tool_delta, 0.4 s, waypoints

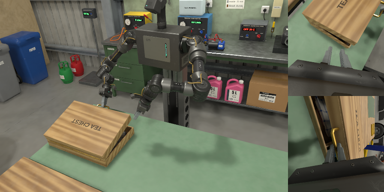R -383 937 1435, -19 69 -69, -33 -71 -62, 10. L -132 867 1184, -53 85 6, 12 0 99, 26. Base. Camera 1102, -5 52 85, 100 9 0

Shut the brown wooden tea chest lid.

R490434541509500500490 L500500501500500500500 B500500500
